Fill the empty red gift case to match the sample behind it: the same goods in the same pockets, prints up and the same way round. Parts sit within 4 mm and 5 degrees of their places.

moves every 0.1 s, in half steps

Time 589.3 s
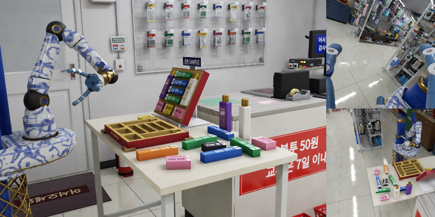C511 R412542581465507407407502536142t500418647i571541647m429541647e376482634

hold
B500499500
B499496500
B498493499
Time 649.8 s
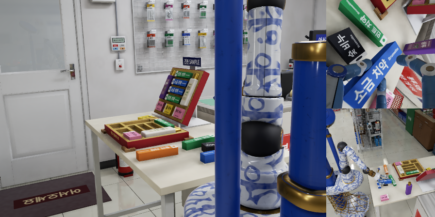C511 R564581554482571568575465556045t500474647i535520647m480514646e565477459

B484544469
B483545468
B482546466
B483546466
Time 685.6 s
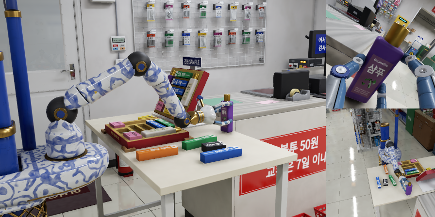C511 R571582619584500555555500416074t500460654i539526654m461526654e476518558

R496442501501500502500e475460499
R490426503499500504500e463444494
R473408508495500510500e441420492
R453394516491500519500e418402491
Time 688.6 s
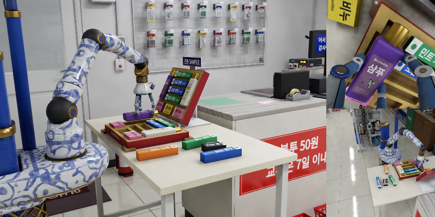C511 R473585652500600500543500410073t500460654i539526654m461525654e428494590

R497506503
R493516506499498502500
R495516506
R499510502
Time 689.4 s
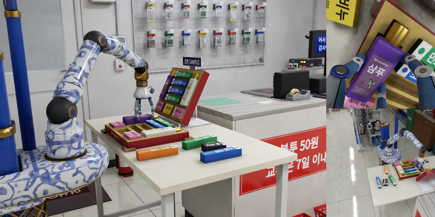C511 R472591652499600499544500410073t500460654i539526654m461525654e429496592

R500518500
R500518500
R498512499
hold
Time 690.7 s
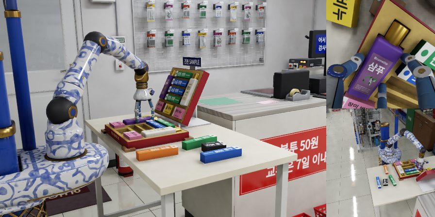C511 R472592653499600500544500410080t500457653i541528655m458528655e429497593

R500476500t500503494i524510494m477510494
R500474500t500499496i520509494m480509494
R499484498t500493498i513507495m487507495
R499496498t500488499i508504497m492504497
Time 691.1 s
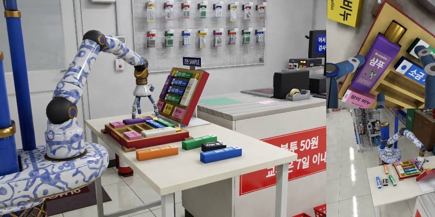C511 R472588652499600500544500410114t500458647i566538649m434538649e428495591

Rt500488499m495502498
Ri502501499m498501499
Ri500500499m500500499
Ri498499499m502499499
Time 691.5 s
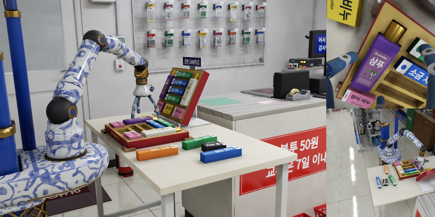C511 R472588652499600500544500410127t500447647i570540647m430540647e428495591

Ri497498499m503498499
R502498499t500490500i499500500m501499500
R510492491501506498500t500496500i496497500m505497500
R520484477503512497500t500499500i491495500m509495500
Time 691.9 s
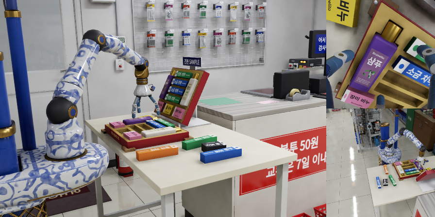C511 R473587652500600500543500409127t500440647i567539647m433538647e428495591

R537480456508524493500t500504500i490494500m510494500
R554482436514534492500i490495500m510494500
R566486422516542491500i490494500m510494500
R576490413517546489500t500489500i490494500m510494500
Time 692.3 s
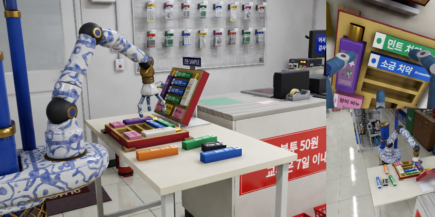C511 R486584637508599510516509402102t500444647i553530647m448530647e428488581

R578492410519548488500i490494500m510494500
R578494410520548490500i490494500m510494500
R578498410522548491500i490494500m510494500
R578500412522548491500i490494500m510494500
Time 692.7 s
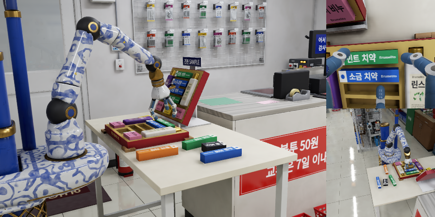C511 R503583618520596521481525405092t500433647i541524647m459523647e428484570

R578502410522546491500i490494500m510494500
R576504413522546491500t500511500i496498499m504498499
R578506410524546491500t500524499i485492496m515492496
R578508410526544490500t500510500i497498500m503499500
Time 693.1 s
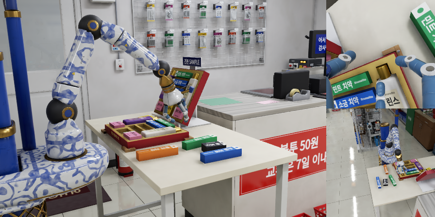C511 R518583601533590527456540420072t500443647i533519646m468519646e432483563

R576512413527542492500t500507500i498499501
R575514415527542492500t500506500
R567518424525538493500t500512500m498501501
R556522435521532494500t500512500
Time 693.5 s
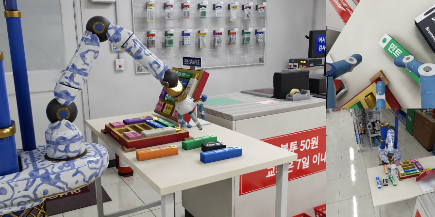C511 R534587583546583532437556446062t500454647i531518647m469518647e441485555

R539524457515522495500t500504499i494497498m506496498
R524522476510512497500t500515496i479488492m521488492
R510514491505504496500t500504500i501500500m499500500
Rt500507499i497498499m504498499
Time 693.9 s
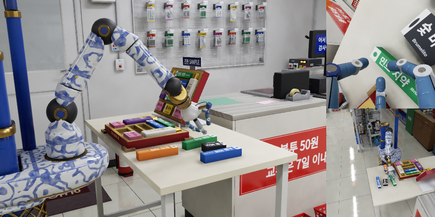C511 R540591576552579533433561458035t500468645i519511643m481511643e447487550

Rt500496502i512507504m488507504
R500498500500500500500
Rt500497501
hold
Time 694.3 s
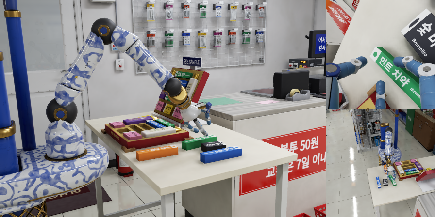C511 R540591576552579533433562458055t500464646i530517647m470518647e447487550

R501502502
R499514502
R498528501e516508485
R499532502500502500500e521512481
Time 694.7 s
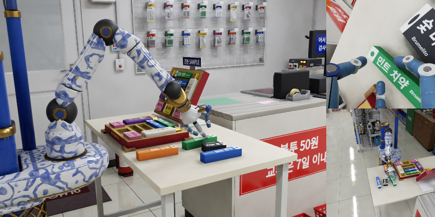C511 R540594576552579533433562458055t500464646i531518647m469518647e449488548

R501528502
R501522502
R502516501
R502508501
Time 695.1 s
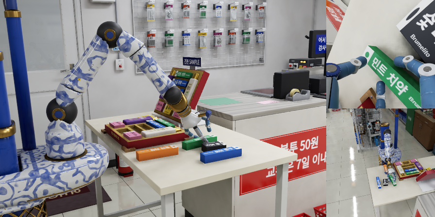C511 R540599577552579532433561458055t500464646i531518647m469518647e453490546

hold
hold
Ri494496500m506496500
Ri489494500m511493500
hold
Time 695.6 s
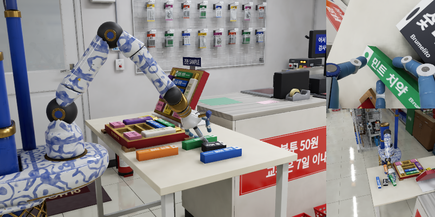C511 R540600577552579532433561458049t500464646i526515647m473515647e453491546

Rm507496500
Ri493496499m506497499
Ri490495497m509497498
Ri488494496m512496496
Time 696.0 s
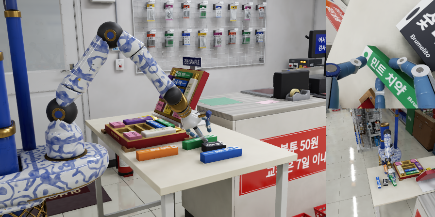C511 R540600577552579532433561458043t500464646i523512648m477512648e453491546

Ri485495494m515497495
Ri483496493m518497493
Ri482498493m520498492
hold
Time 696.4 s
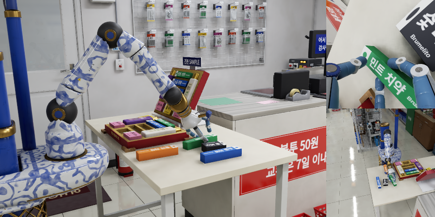C511 R540600577552579532433561459041t500464646i522510647m477511647e453491546

hold
R500484500
R498468501
R491450505500496500500
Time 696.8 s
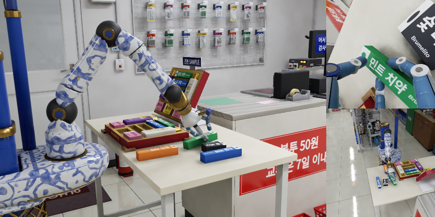C511 R540598576552579532433562459041t500464646i522510647m478511647e451489547

R480438510500488500500
R455432524498474501500
R428434540498460501500
R412446549500450500500
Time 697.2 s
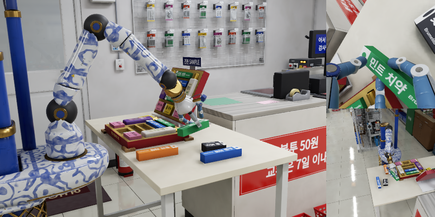C511 R531583582546579541442562447041t500464646i522510647m478511647e439483548

R403458554501444502500
R400470557501442502500
R397480560501440502500
R395488562501440502500
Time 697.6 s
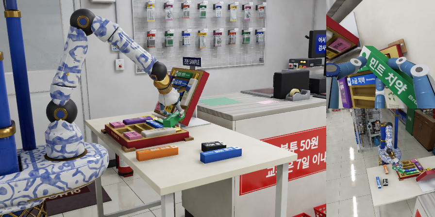C511 R512576593529579554464561430041t500464646i522510647m478511647e429479547

R395494562502438501500
R395500562502438501500
R397506562501440502500
R398514564500440500500
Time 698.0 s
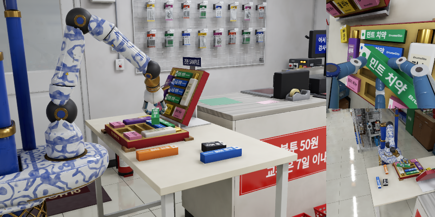C511 R486576608499579561502561421041t500464646i522510647m478512647e425478548

R400524563502440499500
R414534553501448502500
R433538541501460502500
R458538527501476502500
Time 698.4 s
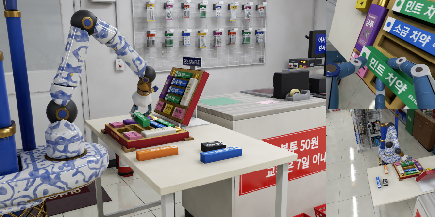C511 R469581618478579557528561426041t500464646i522510647m478512647e429479552

R479534513502488501500
R491520505
R498506501500498500500
hold
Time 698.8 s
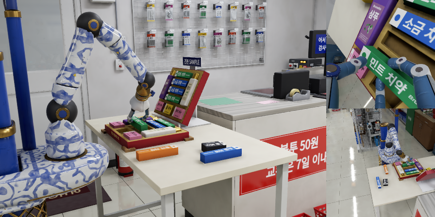C511 R464587621473579556534562429041t500464646i522510647m478512647e433481554

hold
R499500498493504498500
R498500499486506494500
R495500497483508492500
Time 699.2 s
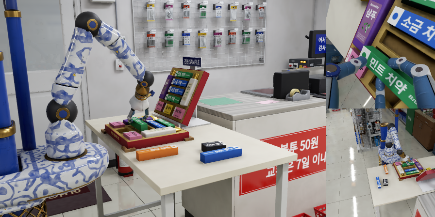C511 R464588621476582552534557425041t500464646i522510647m478512647e431480555

R497502497484508494500
R499502498489504497500
R500504500
R500514500
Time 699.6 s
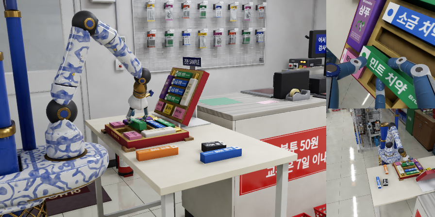C511 R464588620480586546532551420041t500464646i522510647m478512647e429480555

R498522501498500499500
R498516507
R495506510
hold
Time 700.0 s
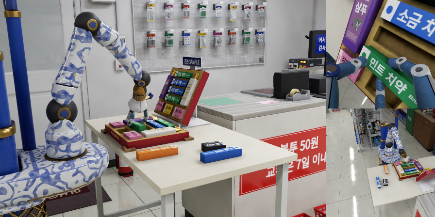C511 R463592621480587545533549419041t500464646i522510647m478512647e431480557

R501500502504500501500
R502502499507500504500
R503506495510500505500
R503512495509500503500i495502499m503499499
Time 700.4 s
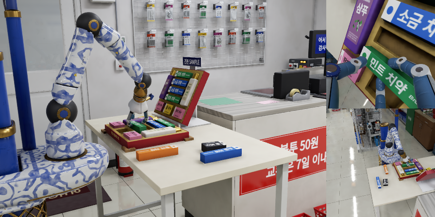C511 R464592621478585548532553421041t500464646i523510647m478512647e433481556

R503514495507500502500i493503498m505498498
R501510498i490504497m507498498
Ri487502495m511497496
R499500498i485502494m514496495
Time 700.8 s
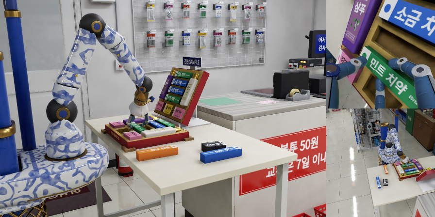C511 R464595621477583552531556424042t500464646i522512647m477512647e435482556

Ri484501494m517495494
Ri493500499m505499499
R500500500i498500500m502500500
R501498502i500501500m499501500
Rt500498500i501501500m499501500
Rt500497500i501502500m498501500
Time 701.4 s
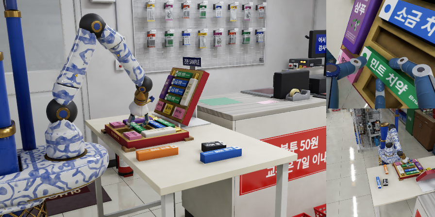C511 R464594621477583551531556424045t500463646i523512647m475513648e435482556

R500496500t500496500i502502500m498501500
R500492500t500494500i507505499m494504499
R499488498t500494500i512507499m490507499
R499482498t500497500i510506499
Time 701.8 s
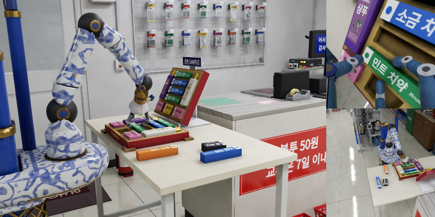C511 R464593620477583552531556423061t500457646i531518646m469517647e434481556

R500474500t500501500i506504500m495504500
R501470498t500503500
R517472480502510501500t500503500
R538474459503520503500
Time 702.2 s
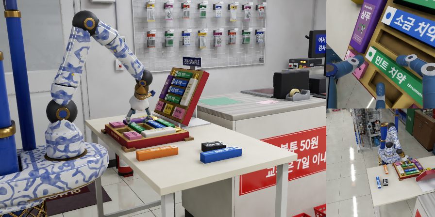C511 R465587619479582553529557423065t500459646i535520646m465520647e430480554

R559480439505530503500
R573486424507538502500
R582490417508542500500
R583492415506544500500
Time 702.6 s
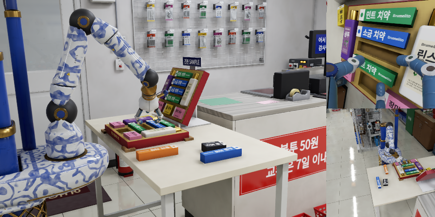C511 R483583601495579562503562421064t500460646i535520647m465520647e428479548

R583496413506544500500
R583498413508544498500
R583498415507544496500
R583498415505544496500
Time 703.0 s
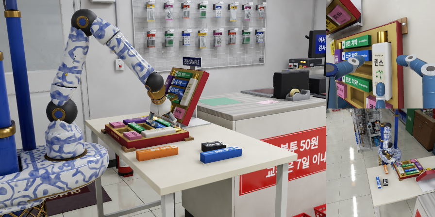C511 R499583585514575564482566427064t500460646i535520647m465520647e431479543

R583502415505546496500
R583504415507546496500
R583504415507544496500
R583504415505544494500
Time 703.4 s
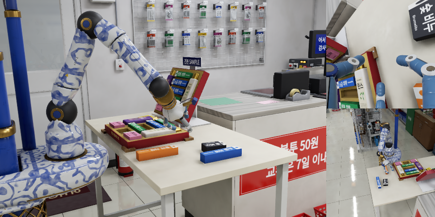C511 R518583566536572560461570440064t500460646i535520647m465520647e437482539

R584506417504546493500
R582508417504546493500
R582512417504544493500
R580514420504544493500
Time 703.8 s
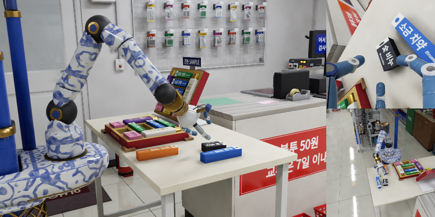C511 R538586545559567544445574460064t500460646i535520647m465520647e445486536

R573516430502540493500
R560520442502534493500
R540522461501524496500
R525520478499514496500
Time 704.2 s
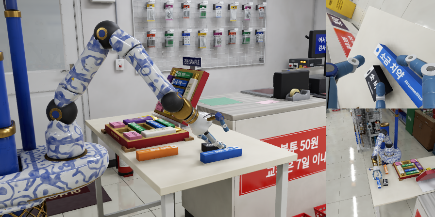C511 R549589534569565533441576473064t500460646i535520647m465520647e453491533

R510512493
R504504501499502498500
hold
hold
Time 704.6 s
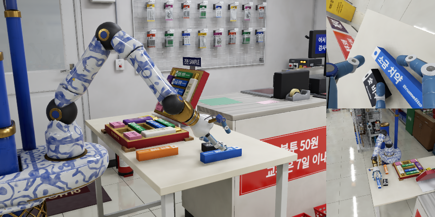C511 R551591533570564530441577475064t500460646i535520647m465520647e454492533

hold
hold
R499516504
R500530508
R505534509
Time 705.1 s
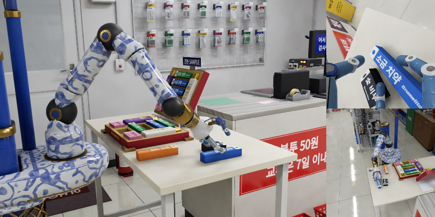C511 R551594534570564530441577475064t500460646i535520647m465520647e456493533

R505528509
R504524505
R503516503
R502508499
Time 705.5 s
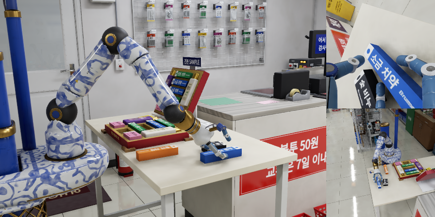C511 R552600535570564531441577475064t500460646i535520647m465520647e459496533

hold
hold
hold
Ri489494501m512493500
hold
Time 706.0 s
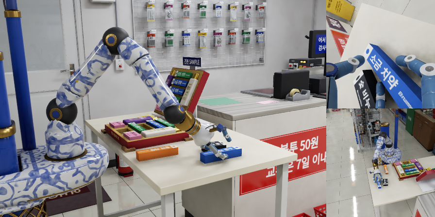C511 R552600535570564530441577475058t500460646i531518647m470517647e460496533

Ri489493500m512493500
Ri491495499m508496499
Rm505497499
Ri492496498m508496498
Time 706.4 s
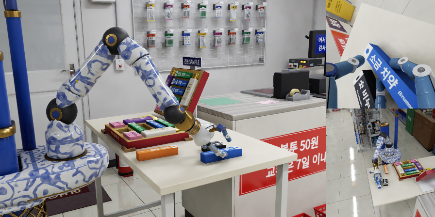C511 R552600535570564530441577475047t500460646i524513648m477513647e460496533

Ri489494497m511495497
Ri486493496m513494496
Ri484494495m515494495
Ri481496494m517496494
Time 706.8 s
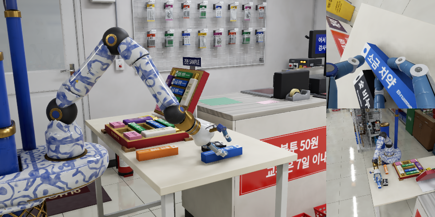C511 R552600535570564530441577475043t500460646i523509648m478509647e460496533

Ri480498492m520498493
hold
R500496500
R500484500
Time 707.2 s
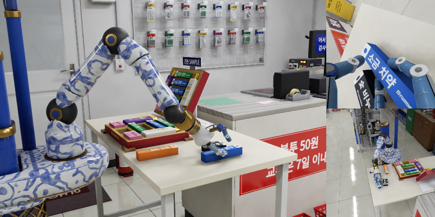C511 R552600535570564530441577475043t500460646i522510648m478510648e460496533

R499468502
R492452509500496500500
R483442520500490500500
R464438540500478500500
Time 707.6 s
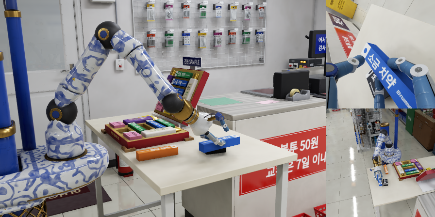C511 R549589538569564534443577471043t500460646i522510648m478510648e453491534

R444440563501466502500
R431448577501456502500
R427462584500452500500
R426472587500452500500
